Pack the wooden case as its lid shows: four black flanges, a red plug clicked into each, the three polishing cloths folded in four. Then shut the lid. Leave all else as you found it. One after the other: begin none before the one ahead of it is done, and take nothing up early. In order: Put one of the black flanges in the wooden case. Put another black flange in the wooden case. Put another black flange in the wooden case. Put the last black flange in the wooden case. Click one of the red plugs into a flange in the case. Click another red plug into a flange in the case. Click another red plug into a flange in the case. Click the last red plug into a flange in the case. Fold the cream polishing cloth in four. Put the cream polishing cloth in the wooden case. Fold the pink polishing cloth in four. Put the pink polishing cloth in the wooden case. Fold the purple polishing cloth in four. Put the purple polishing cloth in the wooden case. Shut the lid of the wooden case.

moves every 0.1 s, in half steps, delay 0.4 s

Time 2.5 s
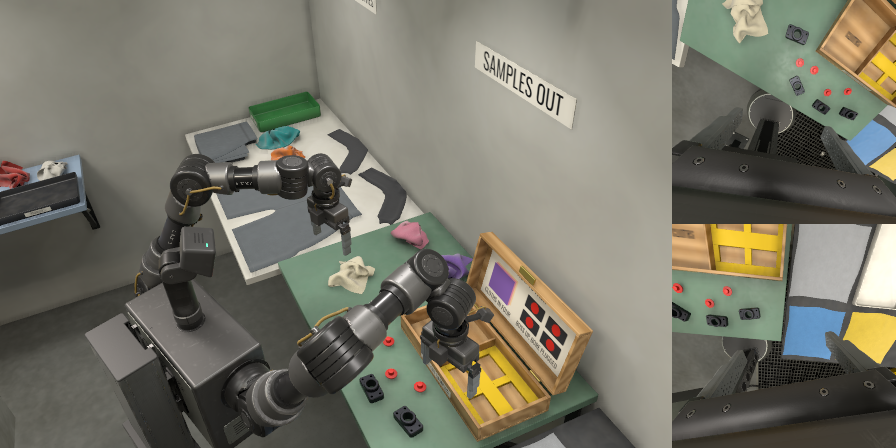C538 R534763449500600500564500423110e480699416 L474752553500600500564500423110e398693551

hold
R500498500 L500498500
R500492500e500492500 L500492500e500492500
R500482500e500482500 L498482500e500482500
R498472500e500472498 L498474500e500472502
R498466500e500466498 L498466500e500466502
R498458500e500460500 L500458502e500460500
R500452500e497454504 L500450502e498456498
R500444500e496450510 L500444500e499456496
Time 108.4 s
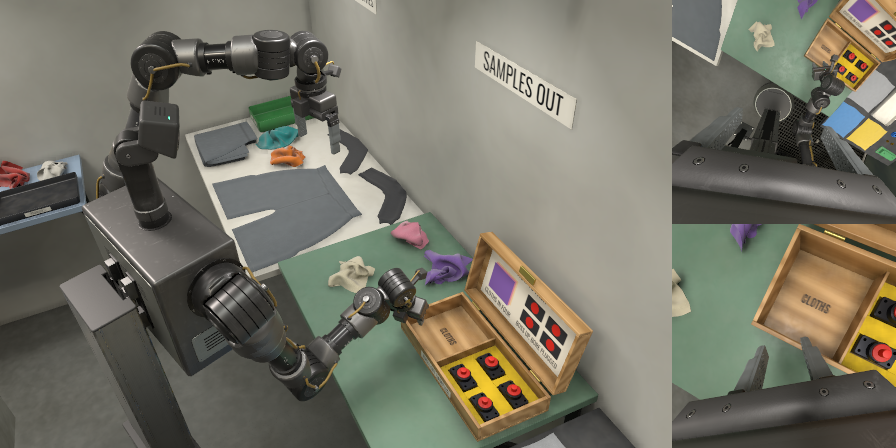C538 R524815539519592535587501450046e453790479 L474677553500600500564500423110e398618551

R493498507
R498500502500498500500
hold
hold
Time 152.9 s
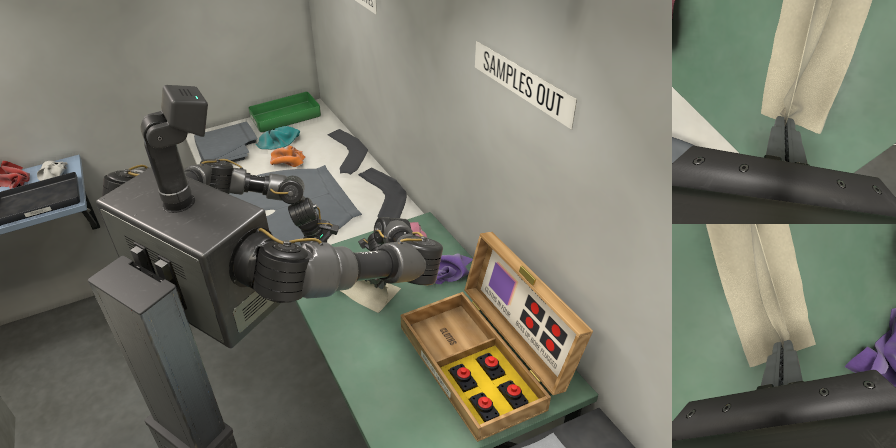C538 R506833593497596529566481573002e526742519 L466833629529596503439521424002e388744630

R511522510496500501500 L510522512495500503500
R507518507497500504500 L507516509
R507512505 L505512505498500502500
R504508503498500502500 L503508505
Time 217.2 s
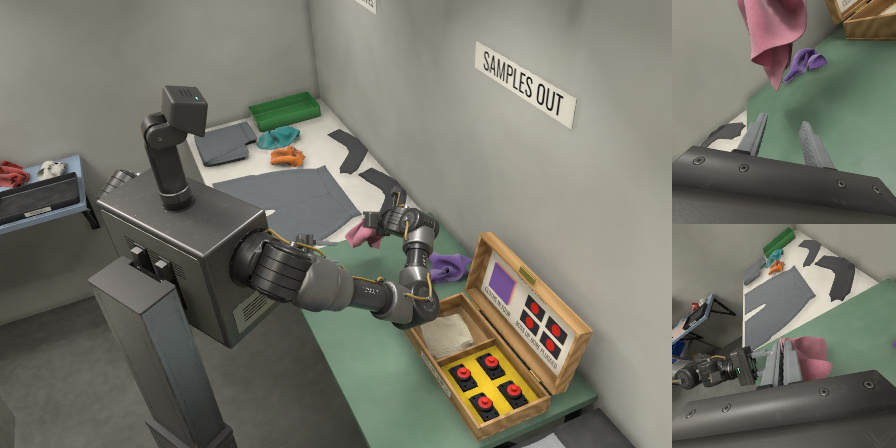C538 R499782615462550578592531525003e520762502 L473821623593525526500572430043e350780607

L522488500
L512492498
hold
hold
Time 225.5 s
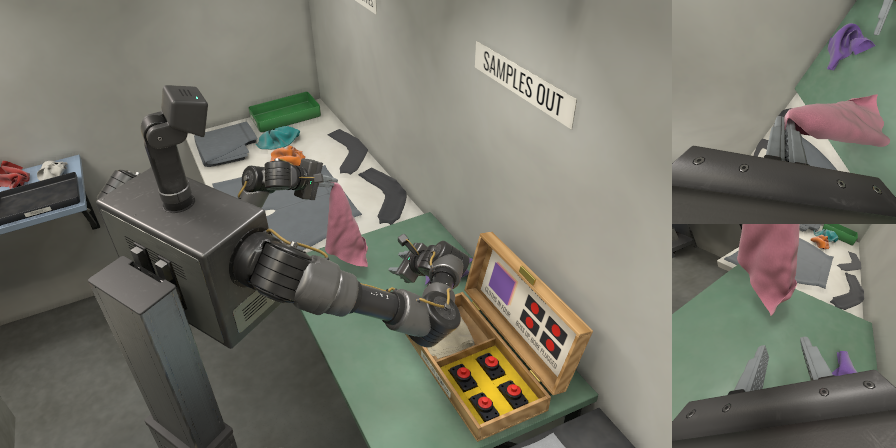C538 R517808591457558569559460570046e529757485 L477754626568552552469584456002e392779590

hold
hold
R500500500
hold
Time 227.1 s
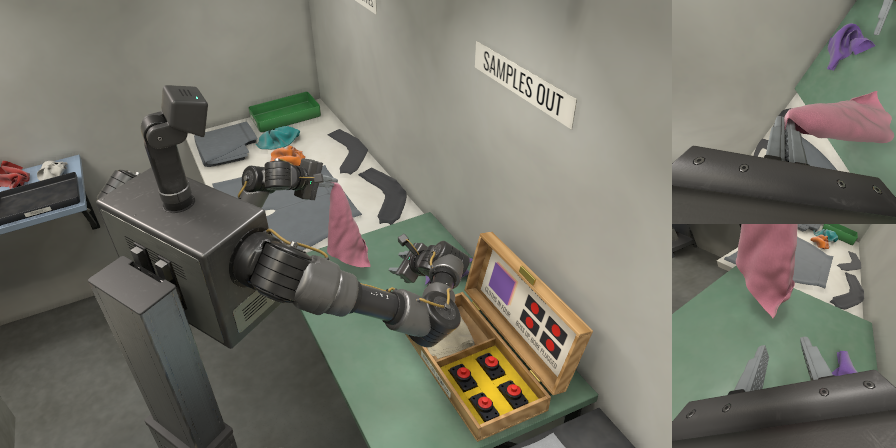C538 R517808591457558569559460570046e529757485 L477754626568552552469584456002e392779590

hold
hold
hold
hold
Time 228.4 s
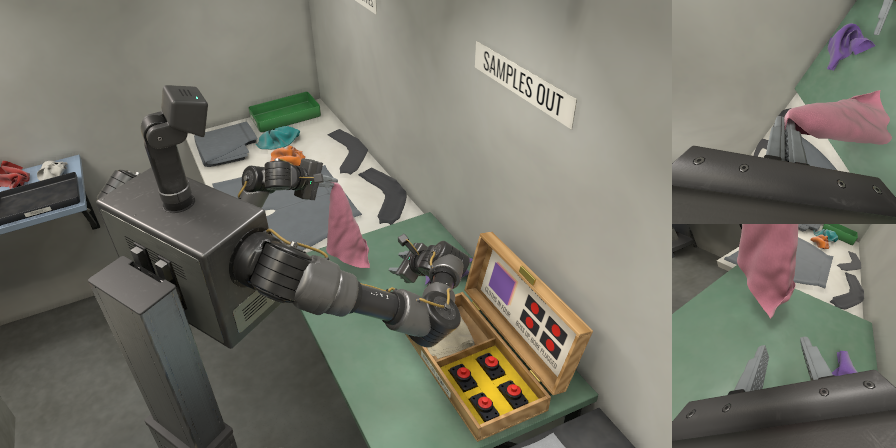C538 R517808591457558569559460570046e529757485 L477754626568552552469584456002e392779590

hold
hold
hold
hold
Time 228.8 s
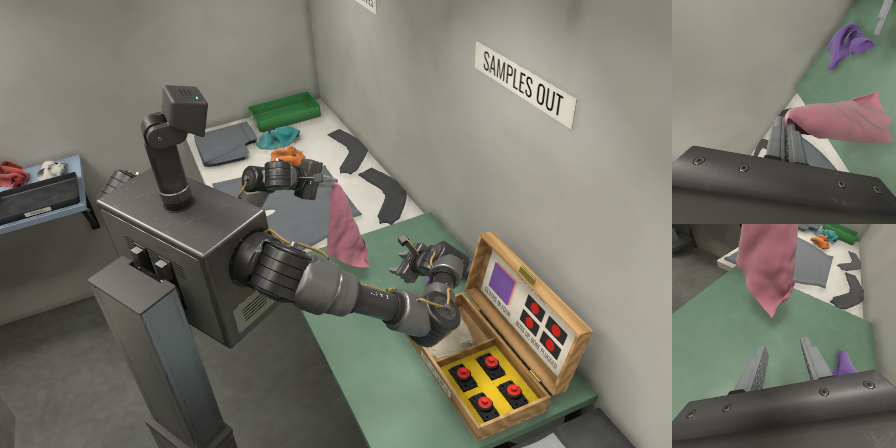C538 R517808591457558569559460570046e529757485 L477754626568552552469584456002e392779590

hold
hold
hold
hold
R498500500 L500498500500498500500
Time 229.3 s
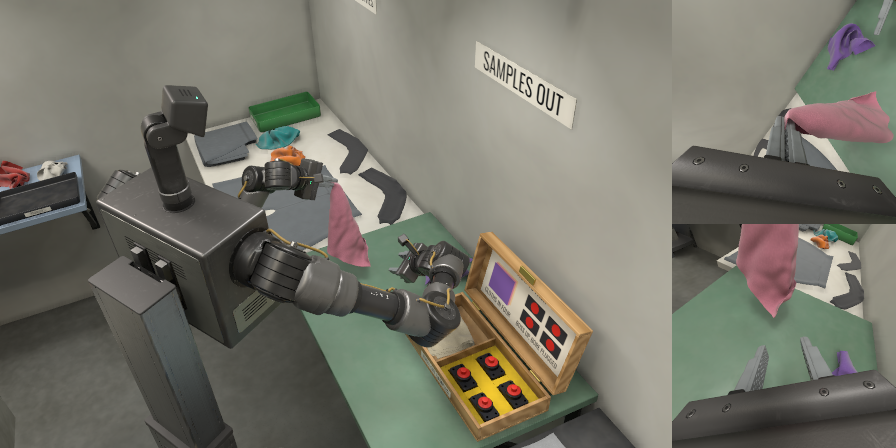C538 R517808591457558569559460570046e529757485 L477754626568552552469584456002e392779590

R496500501500502500500 L500498502498496498500
R490500500502508502500 L501498504495494495500
R486500502501512504500 L503500505491492490500
R482498501503514507500 L505500507488488488500
R478498500503518509500 L507500509484484485500
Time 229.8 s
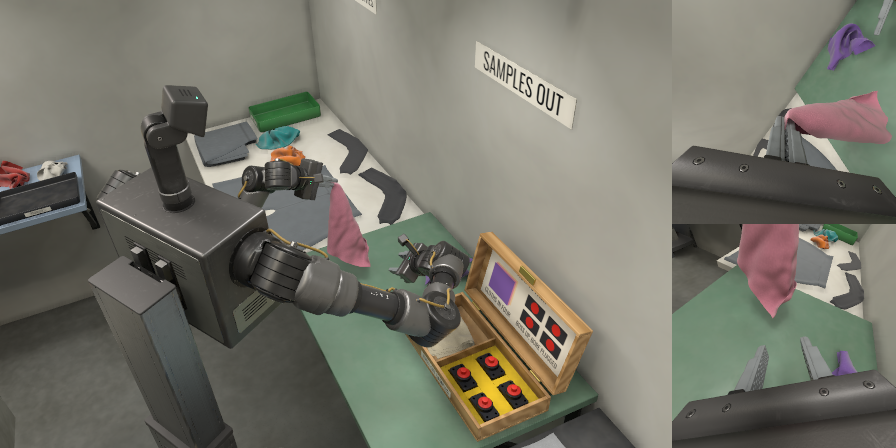C538 R517808591457558569559460570046e529757485 L477754627568552552470584455002e392779591

R473500502502520511500 L508500512483482483500
R471500501502522511500 L508500512481480481500
R471498503504524511500 L508500513479480480500
R471498501504524511500 L508500513479480480500
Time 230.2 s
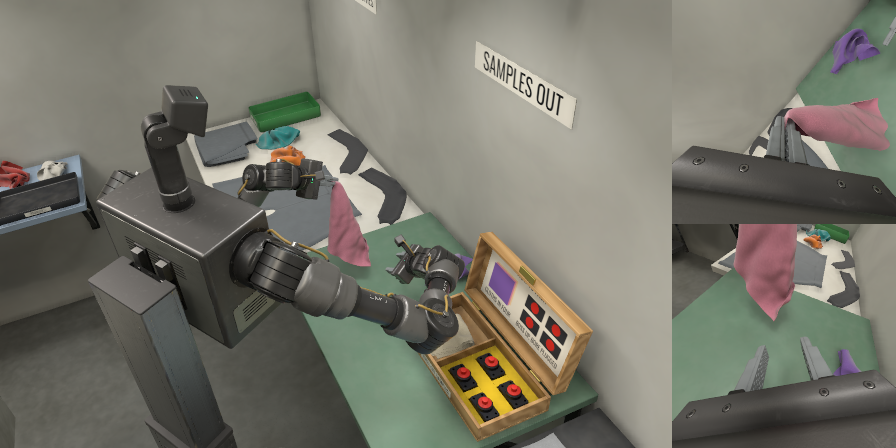C538 R514808592461556573566462564046e526762480 L477754628567551554480583447002e388776598

R471498501505524509500 L508498512481478481500
R471500501505522509500 L508498512481478481500
R471500501504522511500 L508498512481480481500
R471500501502524511500 L508500512479480480500
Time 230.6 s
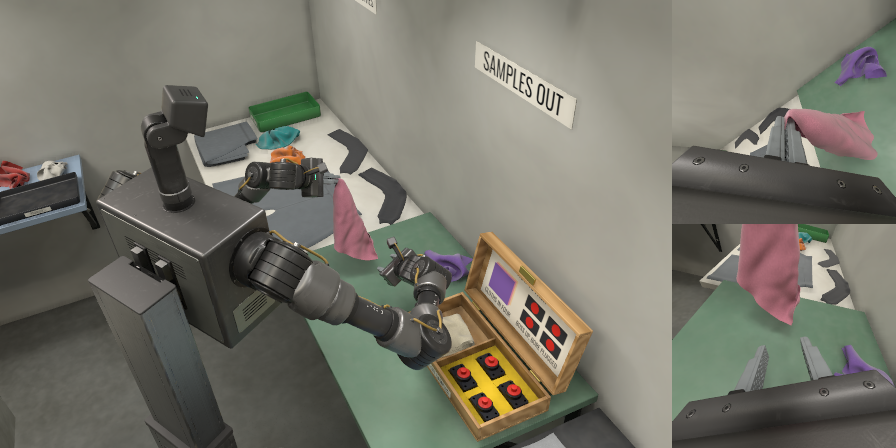C538 R508808592469552580579466552046e521769474 L479754630566550556499576435002e385771608

R471500501502524511500 L508500512479478480500
R471500501504524511500 L508498512479478480500
R472500499504524511500 L508500513481478481500
R469500501504522511500 L508500513481480481500
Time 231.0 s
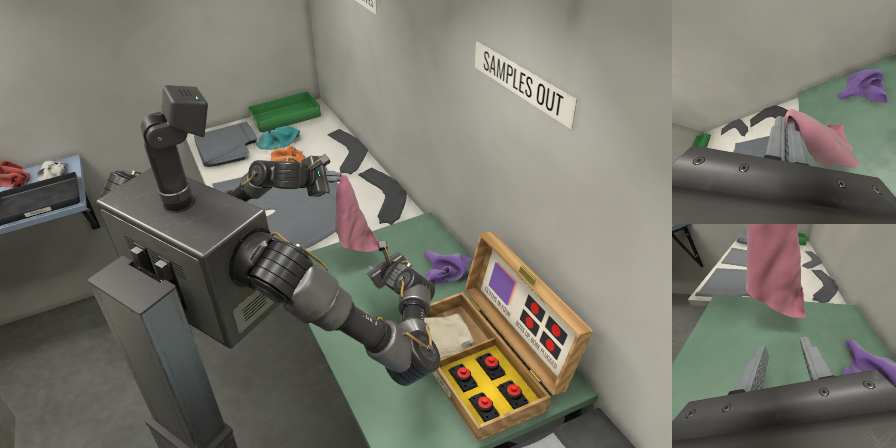C538 R503808592479548585588471538046e514775470 L481754633564549560519565426002e383766615

R471500501503522509500 L506500513481480481500
R471500501503524509500 L508500512479480480500
R472498499504524511500 L509498510481478481500
R474500500504524511500 L509498510481478479500
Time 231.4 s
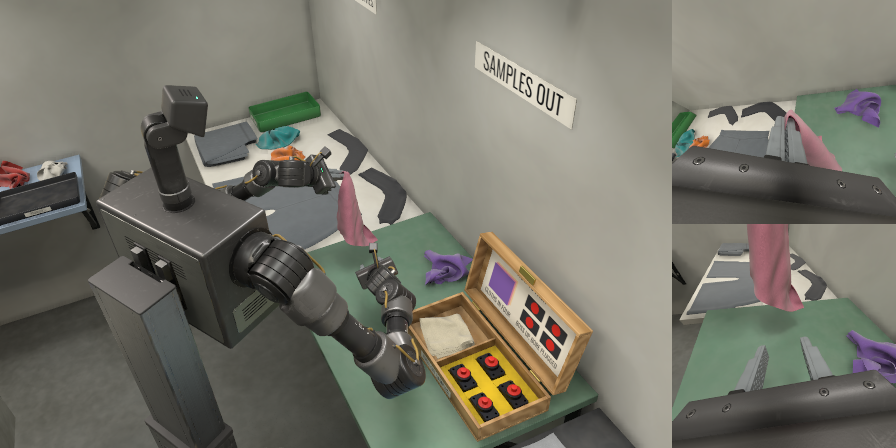C538 R496808592491544589596479520046e504782467 L483754636561549563541548423002e384762619

R474500500504524511500 L508500512481478479500
R471500501503522509500 L506500513479480480500
R469500501503522509500e433524503 L506500511479480480500
R472500499502524511500 L508500512481478481500
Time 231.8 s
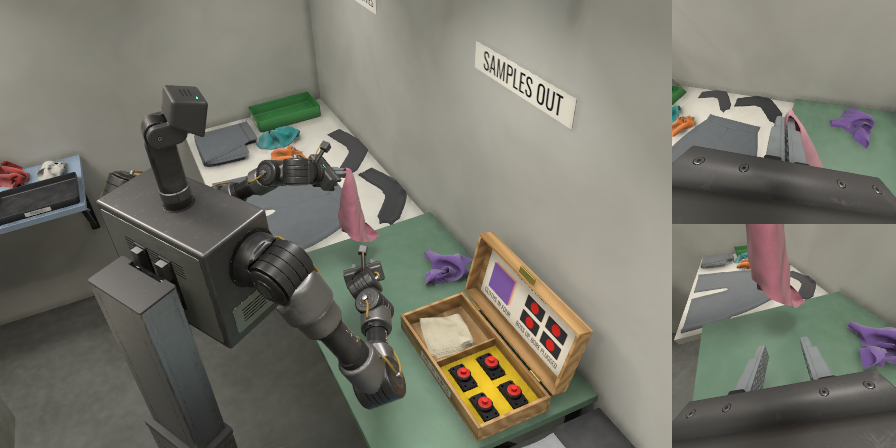C538 R491808593502542591599485505046e492788465 L485754638558549564557532424002e385759621

R474500498502524511500 L508500512483480483500
R476500498503520509500 L506500511483482483500
R480502499503516507500 L505500507486484486500
R484500499503514505500 L503498505490488488500
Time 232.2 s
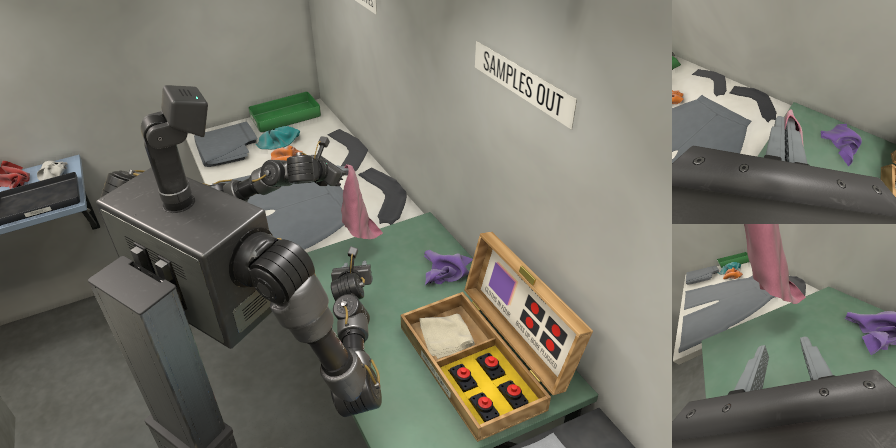C538 R485808593514541590599492489046e478793466 L486754640556551566571512430002e387758620

R490500500501510504500 L504500503493492493500
R494500499500506502500 L502502502495496495500
hold
hold
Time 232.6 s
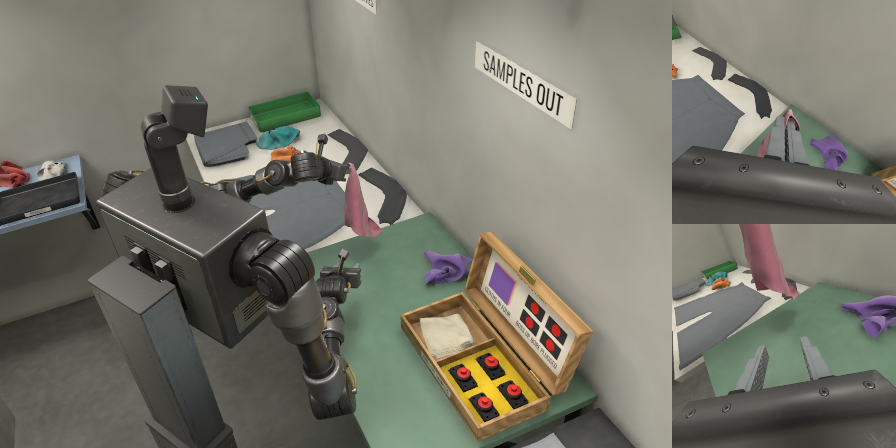C538 R481808592523541588597498476046e466796467 L487754643553552567580497440002e389758620

R500500500
L500498500
hold
hold
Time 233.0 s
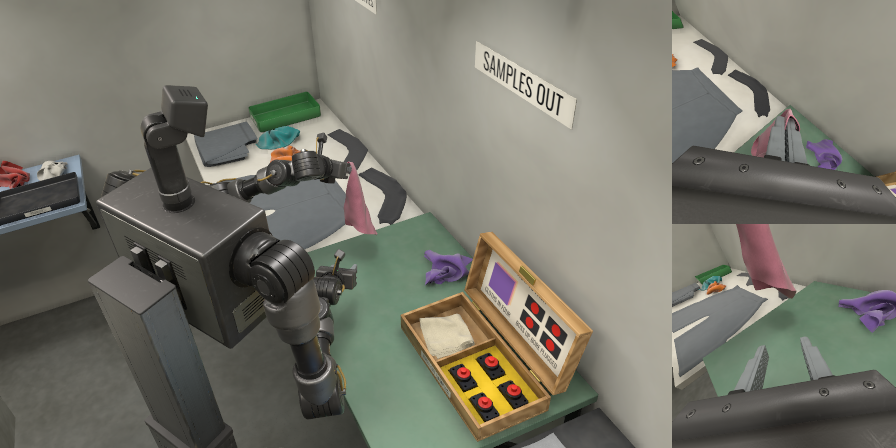C538 R480808592526541588596499472046e463796467 L488754643553553567581493442002e389758620

hold
hold
hold
hold
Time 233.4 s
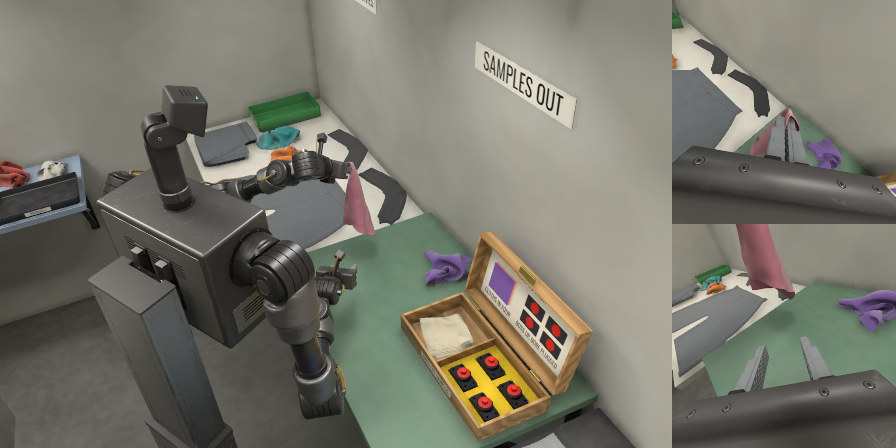C538 R480808592526541588596499472046e463796467 L488754643553553567581493442002e390758620

hold
hold
hold
hold
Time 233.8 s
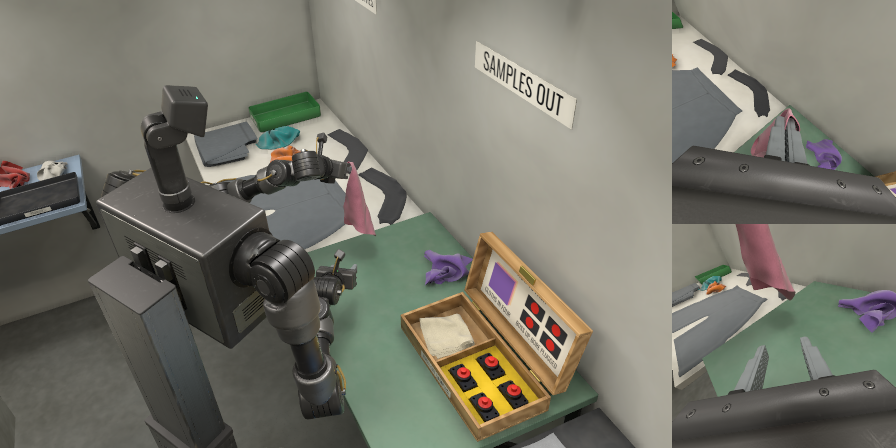C538 R480808592526541588596499472046e463796467 L488754643553552567581493442002e390758620

hold
hold
hold
hold
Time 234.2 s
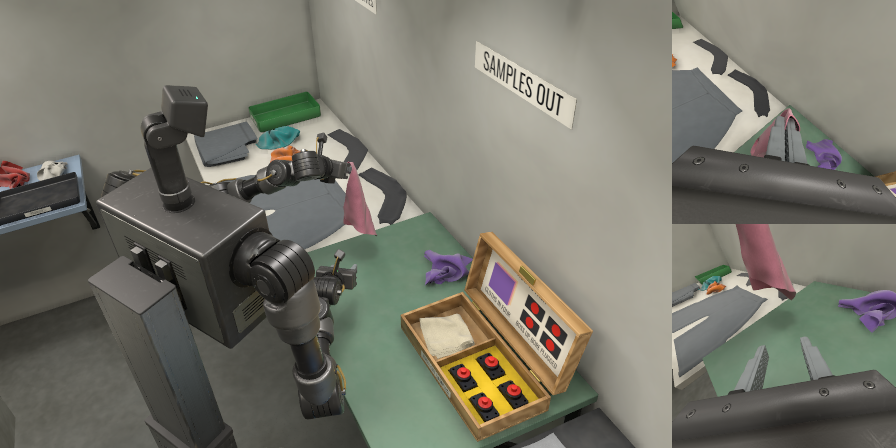C538 R480808592526541588596499472046e463796467 L488754643553552567581493442002e390758620

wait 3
L500500500500498500500
L500500500498496498500
L500500500495496495500
L500500498492492488500
L500500498488488484500
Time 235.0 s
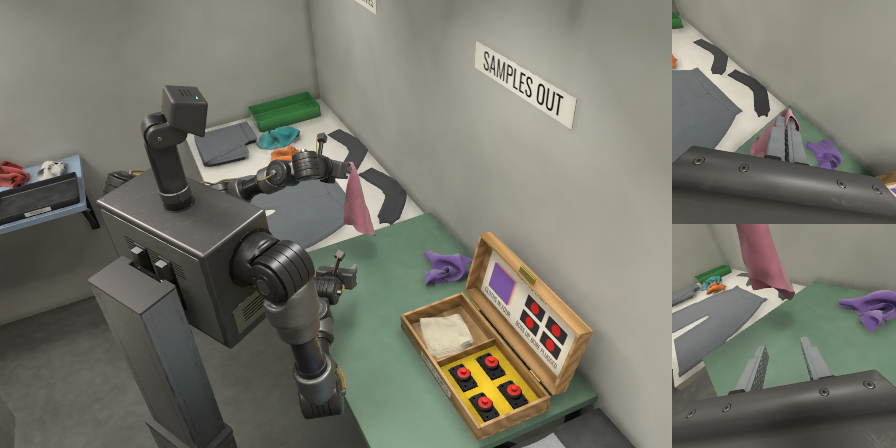C538 R480808592526541588596499472046e463796467 L488754643553553567581493442002e390758620

L500498500485484479500
L500500500482482477500
L500500500480480474500
L500500500480480472500
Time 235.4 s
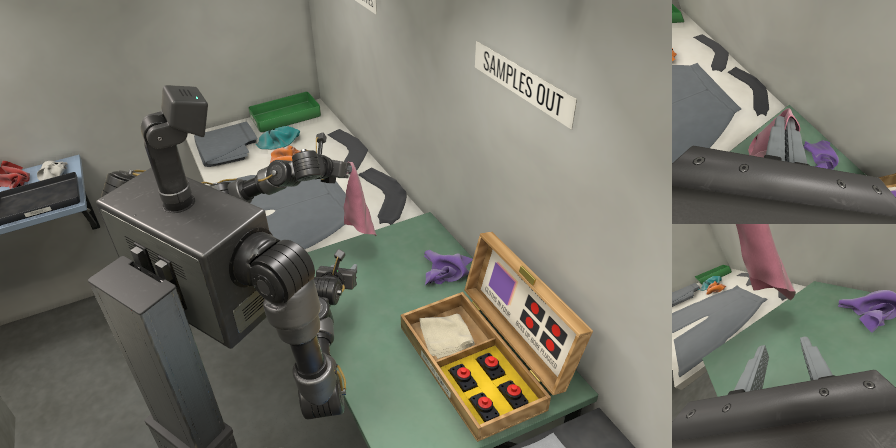C538 R480808592526541588596499472046e463796467 L488754643552552567583486446002e390757620

L500500498480480472500
L498500500480480474500
L498500500480482474500
L500500500482482475500
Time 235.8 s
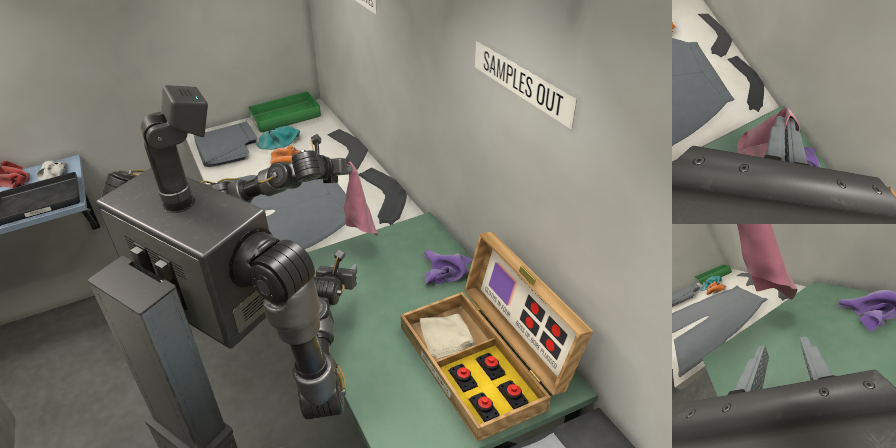C538 R480808592526541588596499472046e463796467 L488754643553552567585465460002e389758620

L500500500482480475500
L500500500480480472500
L500500500480480472500
L500498500480480474500
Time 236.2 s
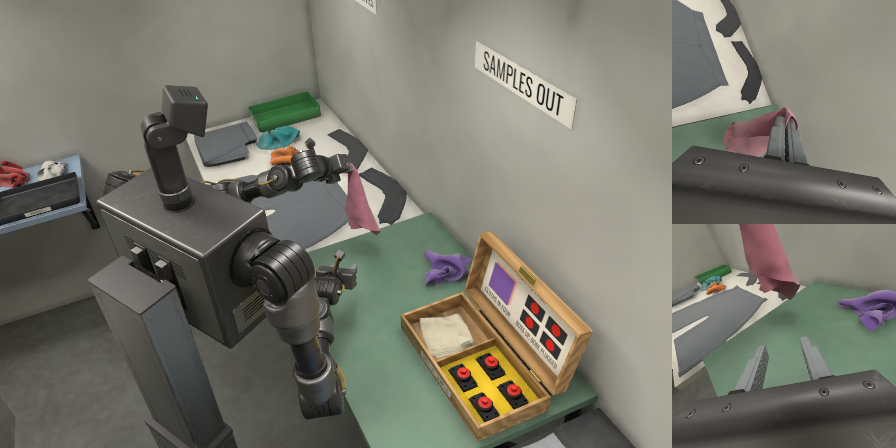C538 R480808592526541588596499472046e463796467 L488754643553552567581445478002e389758620

L500498500482480475500
L500500498480480474500
L500500500480480474500
L500500500480480474500
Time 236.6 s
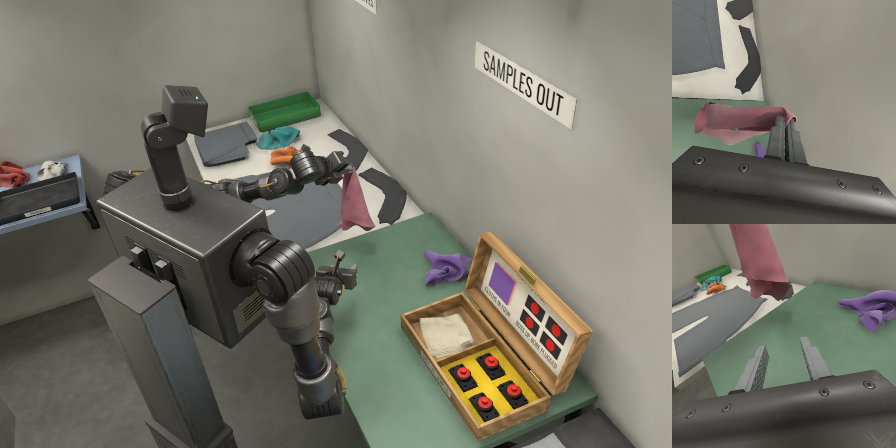C538 R480808592526541588596499472046e463796467 L488754643554551567570429498002e389757620

L500500500482480475500
L500500500482480475500
L500502500484482477500
L500500500485486479500
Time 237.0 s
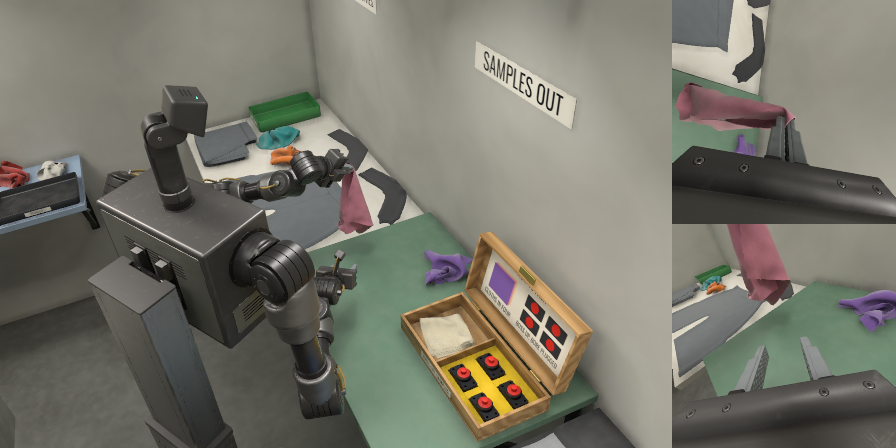C538 R480808592526541588596499472046e463796467 L488754643553551567556419518002e390756620

L500498500490490486500
L498498498493494491500
hold
L500500500
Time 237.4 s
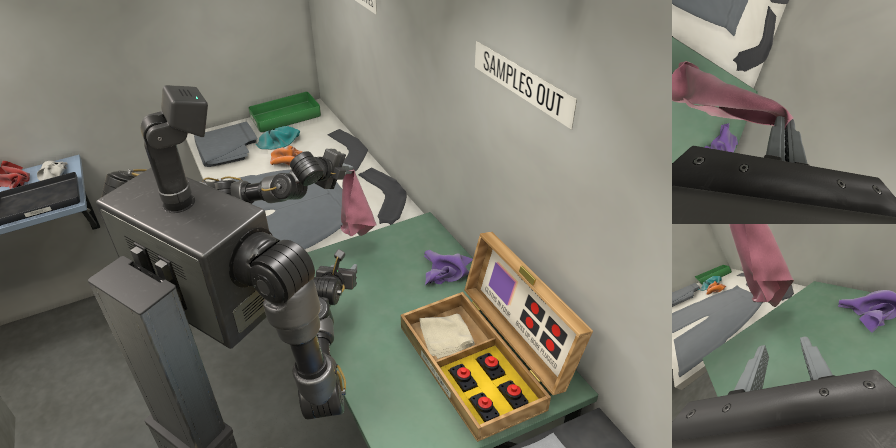C538 R480808592526541588596499472046e463796467 L488754643553550568538414534002e391756621

hold
hold
hold
hold
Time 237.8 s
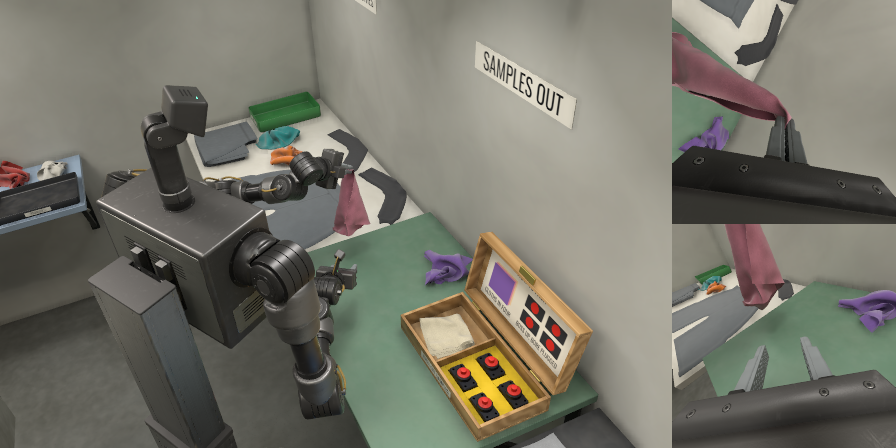C538 R480808592526541588596499472046e463796467 L488754643553550568531414539002e391755621

hold
hold
hold
hold
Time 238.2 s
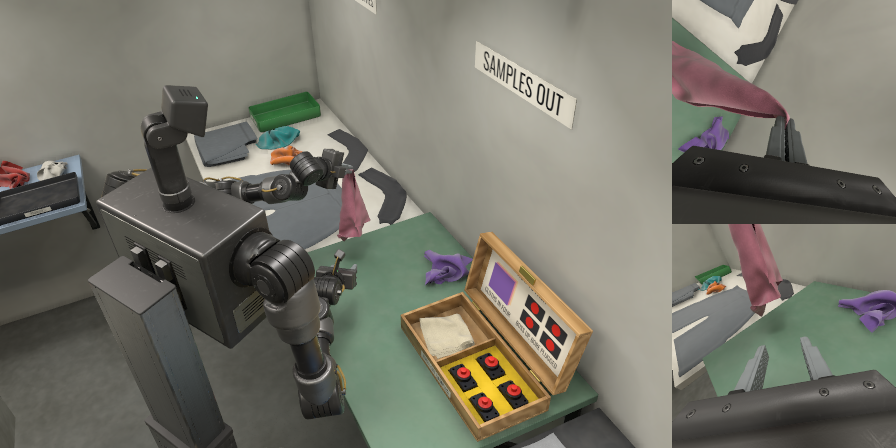C538 R480808592526541588596499472046e463796467 L488754643553550568531414539002e391755621

hold
hold
hold
hold
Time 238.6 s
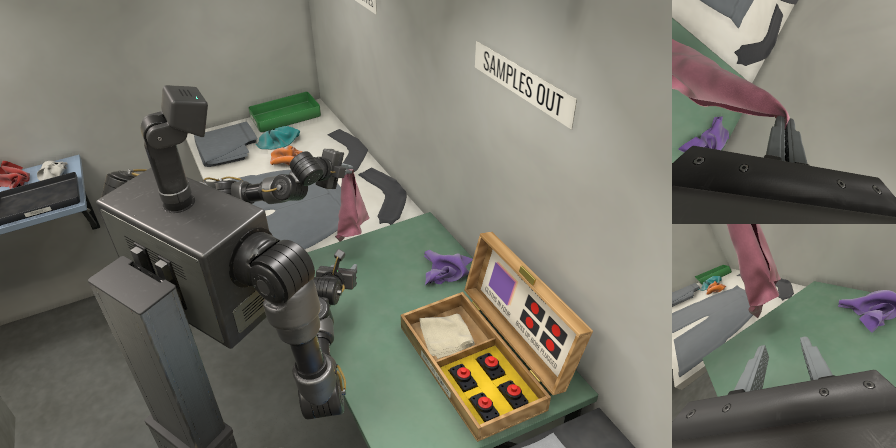C538 R480808592526541588596499472046e463796467 L488754643553550568531414539002e391755621

hold
hold
hold
hold
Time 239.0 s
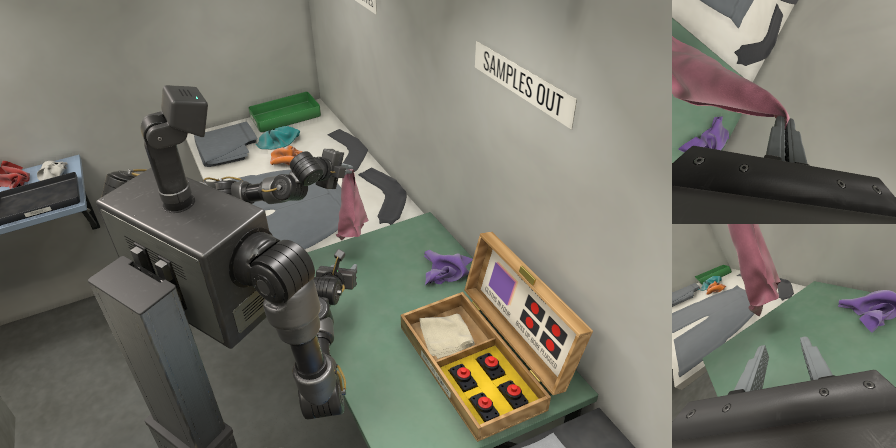C538 R480808592526541588596499472046e463796467 L488754643553550568531414539002e391755621

hold
hold
hold
hold
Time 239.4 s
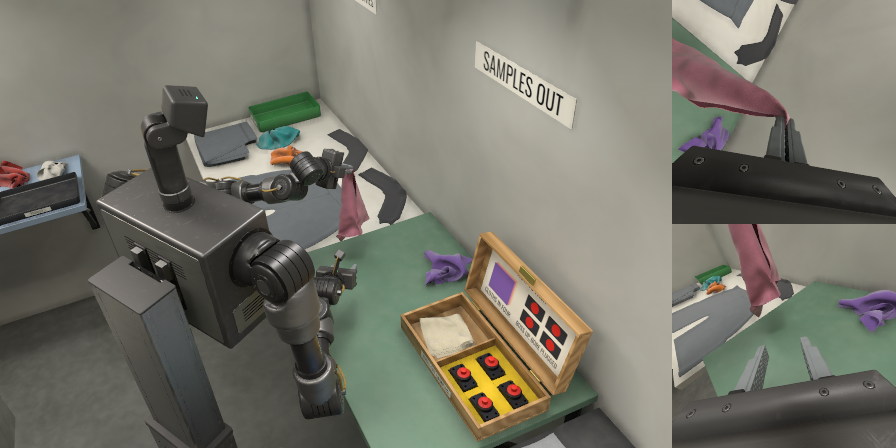C538 R480808592526541588596499472046e463796467 L488754643553550568531414539002e391755621

hold
hold
hold
hold
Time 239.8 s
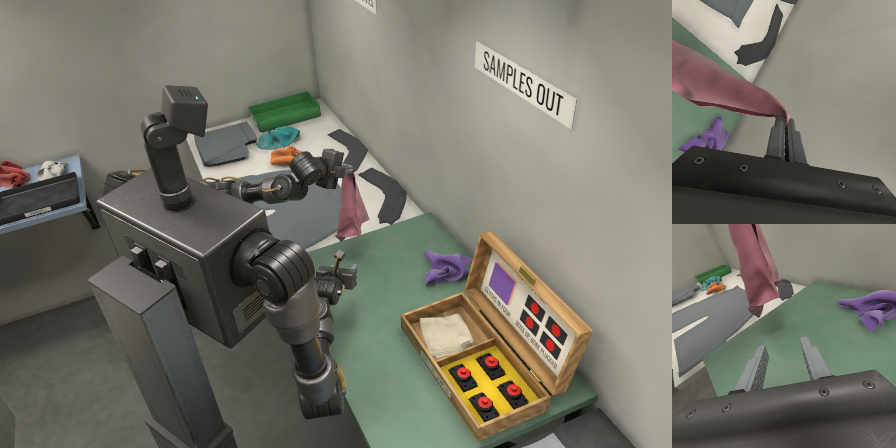C538 R480808592526541588596499472046e463796467 L488754643553550568531414539002e391755621

hold
hold
hold
hold
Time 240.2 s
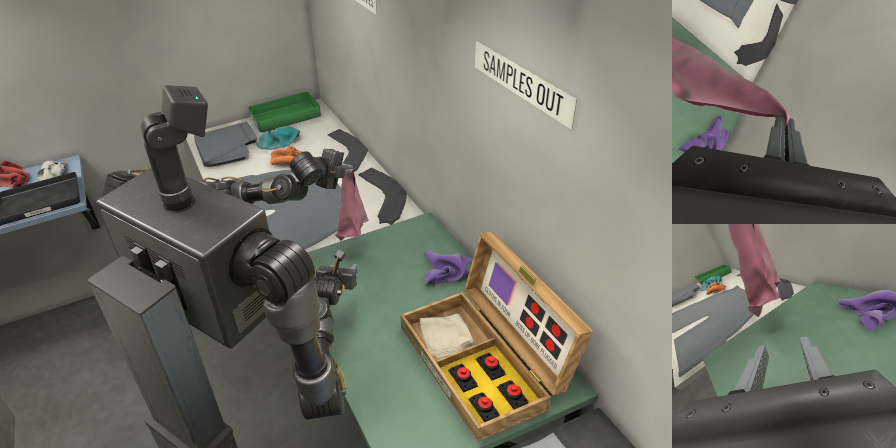C538 R480808592526541588596499472046e463796467 L488754643553550568531414539002e391755621

hold
hold
hold
hold
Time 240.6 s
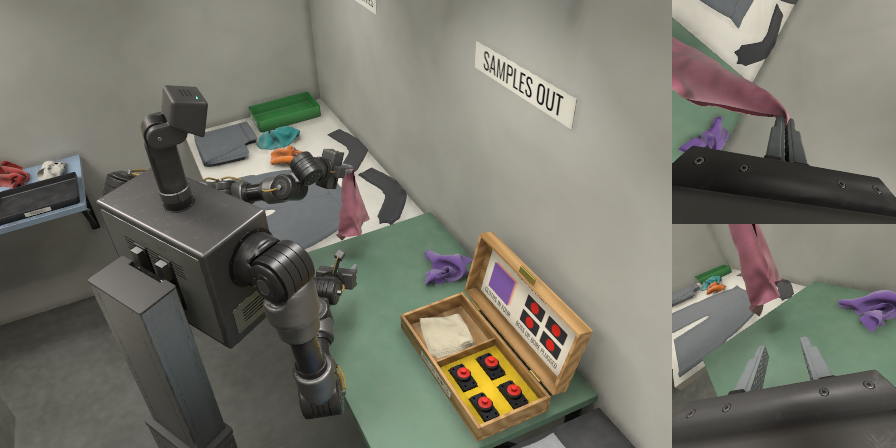C538 R480808592526541588596499472046e463796467 L488754643553550568531414539002e391755621

hold
hold
hold
hold
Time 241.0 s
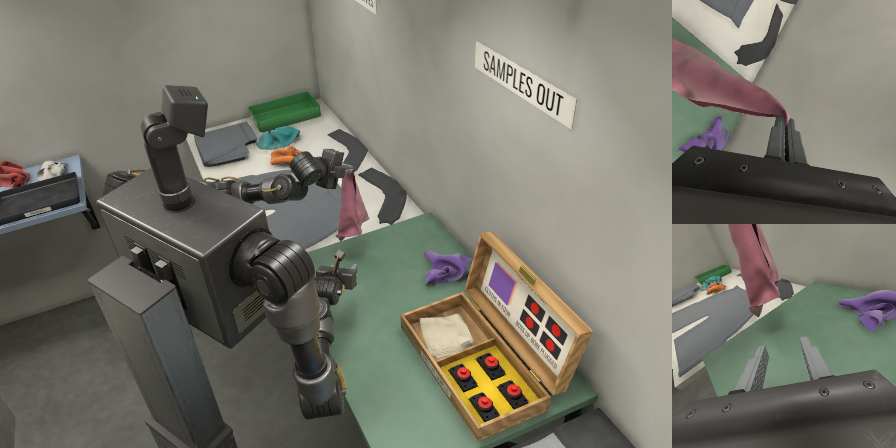C538 R480808592526541588596499472046e463796467 L488754643553550568531414539002e391755621

hold
hold
hold
hold
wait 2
